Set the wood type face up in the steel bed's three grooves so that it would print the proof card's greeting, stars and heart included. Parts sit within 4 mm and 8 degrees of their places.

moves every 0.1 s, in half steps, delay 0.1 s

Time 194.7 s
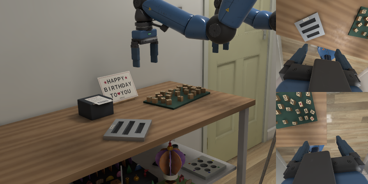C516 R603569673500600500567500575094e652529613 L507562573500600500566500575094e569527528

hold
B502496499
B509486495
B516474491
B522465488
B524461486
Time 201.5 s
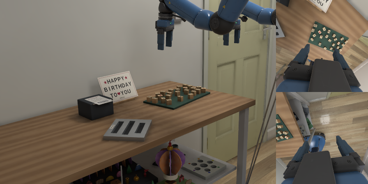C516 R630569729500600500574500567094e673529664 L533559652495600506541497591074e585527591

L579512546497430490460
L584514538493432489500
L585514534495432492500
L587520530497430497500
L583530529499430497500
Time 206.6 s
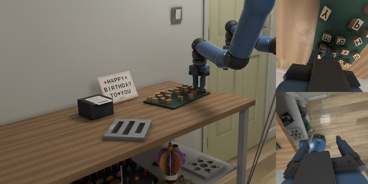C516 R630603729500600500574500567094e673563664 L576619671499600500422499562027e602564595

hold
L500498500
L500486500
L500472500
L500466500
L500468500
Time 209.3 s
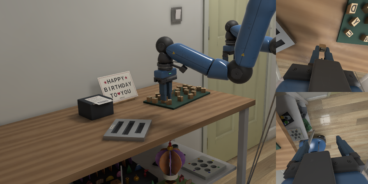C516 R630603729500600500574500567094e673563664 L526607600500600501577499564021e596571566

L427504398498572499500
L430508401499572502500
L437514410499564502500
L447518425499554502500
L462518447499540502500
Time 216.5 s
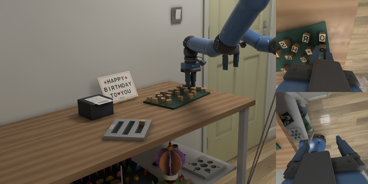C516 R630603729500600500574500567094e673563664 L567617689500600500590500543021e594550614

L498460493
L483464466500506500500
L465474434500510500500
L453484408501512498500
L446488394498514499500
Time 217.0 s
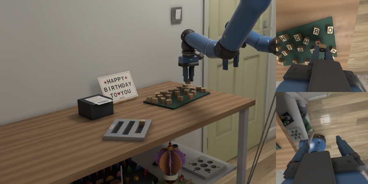C516 R630604729500600500574500567094e673563664 L562608679500600501592500539021e594555607

L443492389498516499500
L443496389500516500500
L444500392500514500500
L444500392497514501500
L443500391497516501500
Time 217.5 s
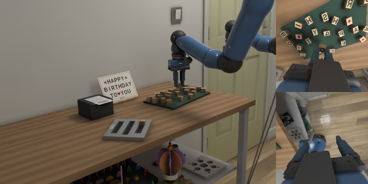C516 R630603729500600500574500567094e673563664 L546606649500600501597499525021e593565587

L443502389500516500500
L445502390500516500500
L444500392497516501500
L443500391497514501500
L443500391498514499500
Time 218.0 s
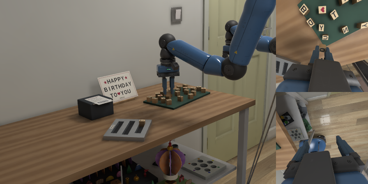C516 R630603729500600500574500567094e673563664 L531606619500600501599500510021e593569574

L444500392500516500500
L443500391499516502500
L443502389497514501500
L443504391497514501500
L443508391500516500500
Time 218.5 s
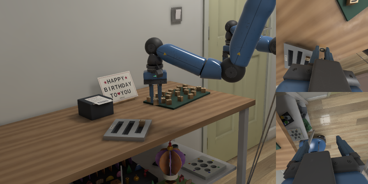C516 R630603729500600500574500567094e673563664 L515607588500600500600500496021e590569566

L444512394500516500500
L450516405499514502500
L457520420497512501500
L470520444497508501500
L480514467499504502500
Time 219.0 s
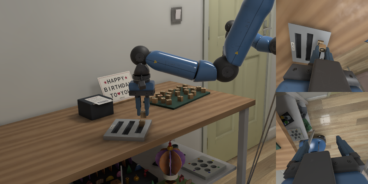C516 R630603729500600500574500567094e673563664 L502611563501600500599499483021e581567559

L490508486
L497502497
hold
hold
L500512500
L499526502
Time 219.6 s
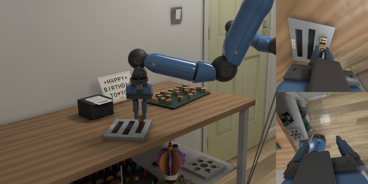C516 R630603729500600500574500567094e673563664 L501613560500600500598500482021e580566558

L501526503
L502518501
L500514500
L500514500
L501510503
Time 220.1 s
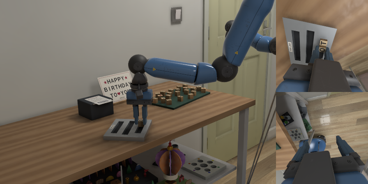C516 R630603729500600500574500567094e673563664 L500619560500600500598500482021e580566558

L502508507
hold
hold
hold
L501502503500502500510
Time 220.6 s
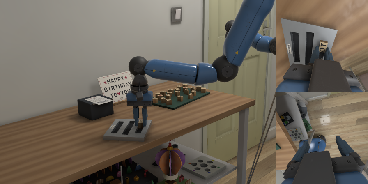C516 R630603729500600500574500567094e673563664 L501620561500600500598500482021e580566558

L501502503500502500507
hold
hold
hold
hold
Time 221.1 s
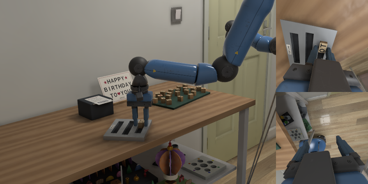C516 R630603729500600500574500567094e673564664 L501620562500600500598500481031e581567558

L501488498
L501470498
L504458517500496500500
L511458545500490500500
L520466573500486500500
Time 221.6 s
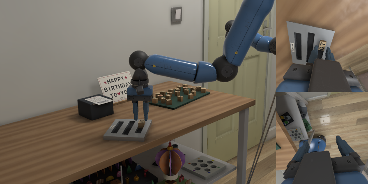C516 R630603729500600500574500567094e673563664 L501614564500600500599500484028e581566559

L524474595501484498500
L527482604501482498500
L527488606500482500500
L527492604500482500500
L527494604502482501500
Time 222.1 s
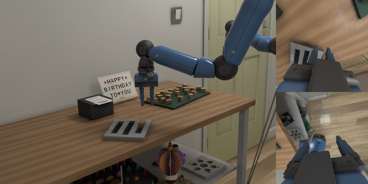C516 R630603729500600500574500567094e673563664 L508608591500600500600500500028e583567566

L528496607502482501500
L528496607501482498500
L527496606501482498500
L527496606502482501500
L527498606502482501500
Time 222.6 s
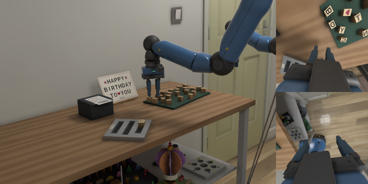C516 R630603729500600500574500567094e673563664 L516607620500600500599500517028e582565577

L527502606500482500500
L525508599500482500500
L522514585502484501500
L517516564502488501500
L511516540
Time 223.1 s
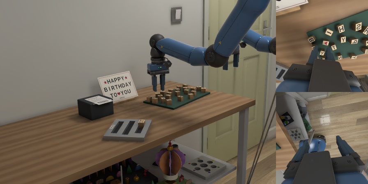C516 R630604729500600500574500567094e673563664 L523610647500600499594500533028e580559590

L505512521503496499500
hold
L500500500500500500500
hold
hold
L500514500
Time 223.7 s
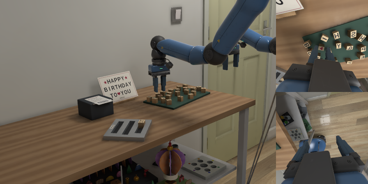C516 R630603729500600500574500567094e673563664 L524612651500600500594500535028e579557594

L499530497
L499532497
L498526499
L500516500
L500508500502500501472
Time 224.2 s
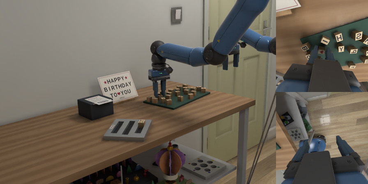C516 R630603729500600500574500567094e673563664 L524618651500600500594500535028e579557594

hold
L500500500500500500500
hold
hold
hold
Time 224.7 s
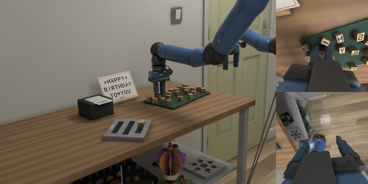C516 R630603729500600500574500567094e673563664 L524619651500600500594500535021e579558594

L501496498
L501484498
L500472500
L500462500
L500460496500496500500
L495466473500478500500
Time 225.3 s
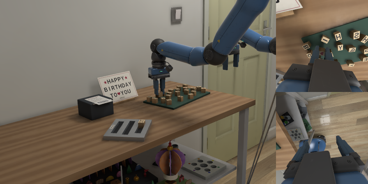C516 R630603729500600500574500567094e673563664 L524614651500600500594500535021e580558593

L488474446498458499500
L480482427498442499500
L478488415500434500500
L478494411500432500500
L478496411500430500500
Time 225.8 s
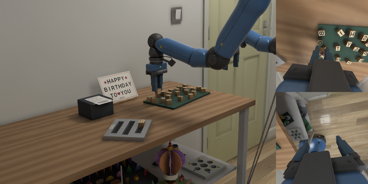C516 R630603729500600500574500567094e673563664 L520607636500600500571500570021e581562585

L478498411500430500500
L478500411498432499500
L478500411498432499500
L478498411500432500500
L478500411500432500500
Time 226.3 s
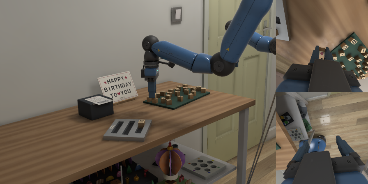C516 R630603729500600500574500567094e673563664 L514607613500600500519500598021e582565574

L478500411498432499500
L478500411497430501500
L480500411499430502500
L480500411500432500500
L477502412498432499500
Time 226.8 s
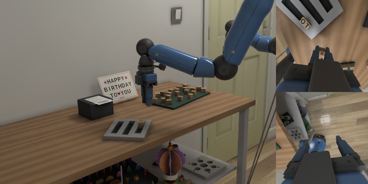C516 R630603729500600500574500567094e673563664 L507607586500600500448500585021e583567566

L477506412498432499500
L479510413499432502500
L481516425499440502500
L484520439500450500500
L488520457500464500500
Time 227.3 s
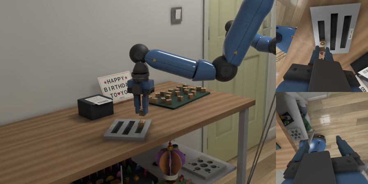C516 R630603729500600500574500567094e673563664 L501609563500600500407500538021e580566559

L495514474498476499500
L498508489497488501500
hold
hold
hold
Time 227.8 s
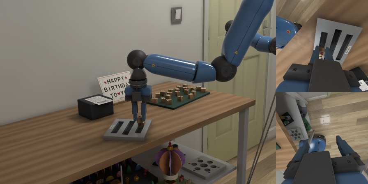C516 R630603729500600500574500567094e673563664 L500613556500600500402500518021e579566557

L500512500
L501524503
L501524503
L500518500
L500514500
